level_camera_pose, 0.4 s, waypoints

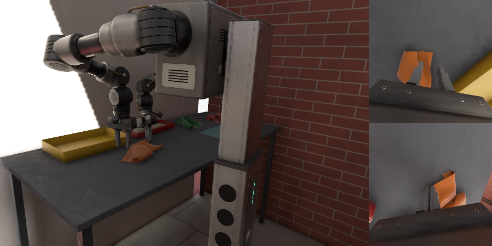R -164 421 1266, 18 89 -43, 69 -42 -58, 2. L -248 375 1052, 2 100 3, -96 1 29, 35. Base. Camera 448, 1 25 97, 100 -4 0
R459605567518589457569458442002 L438594513502600503404501529035 B500500500

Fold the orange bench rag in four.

R459605567518589457569458442000 L438598514501600503401501515035
